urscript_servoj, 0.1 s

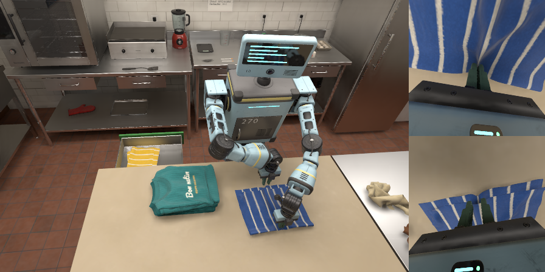R joints 101 7 -113 105 80 -68 96, 343 18 875, 1 0 -100, -6 100 0, 19. L joints 92 -4 -112 36 -80 68 -136, 584 30 835, 1 0 -100, -4 100 0, 3. Torso joints 490. Base. Camera 1169 -465 2004, -74 11 -67, 12 99 3
servoj([1.7614, 0.1297, -1.9678, 1.8240, 1.3975, -1.1932, 1.6768]) # right
rq_move(210) # right
servoj([1.6106, -0.0783, -1.9509, 0.6341, -1.4002, 1.1819, -2.3783]) # left
rq_move(248) # left
set_torso([0.490])
set_base([0.000, 0.000, 0.0000])

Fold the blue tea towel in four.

servoj([1.7593, 0.1318, -1.9669, 1.8113, 1.3920, -1.1880, 1.6650]) # right
rq_move(150) # right
servoj([1.6094, -0.0790, -1.9511, 0.6320, -1.4004, 1.1809, -2.3793]) # left
rq_move(255) # left
